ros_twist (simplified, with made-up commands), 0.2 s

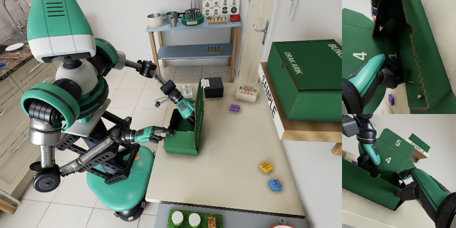R 450 -88 76, 75 16 -64, 65 -1 76, 54, tips 19 38 124, 24 107 124, 6 106 125, -10 40 66, -21 39 59. L 568 78 47, 44 33 -83, -47 88 10, 0, tips 13 -38 123, 22 -52 124, 6 -49 125, -10 -43 56, -22 -42 51. Base. Camera 681 -636 784, -23 69 -69, 97 20 -11

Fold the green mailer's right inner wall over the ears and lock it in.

right_twist: {linear: {x: 0.003, y: -0.002, z: -0.004}, angular: {x: -0.15, y: 0.44, z: 1.09}}
right_gripper: {position: 0.052}
right_thumb: {thumb_x: 0.000, thumb_y: 0.000, thumb_z: 0.000}
right_index: {index_x: 0.000, index_y: 0.000, index_z: 0.000}
right_middle: {middle_x: 0.000, middle_y: 0.000, middle_z: 0.000}
right_ring: {ring_x: 0.000, ring_y: 0.000, ring_z: 0.000}
right_little: {little_x: 0.000, little_y: 0.000, little_z: 0.000}
left_twist: {linear: {x: 0.000, y: 0.000, z: 0.000}, angular: {x: 0.00, y: 0.00, z: 0.00}}
left_gripper: {position: 0.000}
left_thumb: {thumb_x: 0.009, thumb_y: -0.002, thumb_z: -0.001}
left_index: {index_x: 0.000, index_y: 0.000, index_z: 0.000}
left_middle: {middle_x: 0.000, middle_y: 0.000, middle_z: 0.000}
left_ring: {ring_x: 0.000, ring_y: 0.000, ring_z: 0.000}
left_little: {little_x: 0.000, little_y: 0.000, little_z: 0.000}
cmd_vel: {linear: {x: 0.000, y: 0.000}, angular: {z: 0.00}}
